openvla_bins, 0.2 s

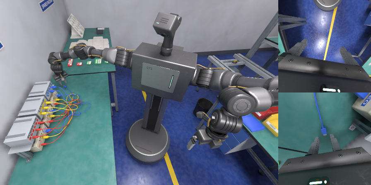R -730 -93 1203, -23 58 78, -61 54 -58, 36. L 289 246 583, -5 71 71, 99 -7 14, 110. Camera 883, 5 -70 -71

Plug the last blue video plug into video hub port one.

127 131 131 128 128 128 83 128 128 128 128 128 128 255
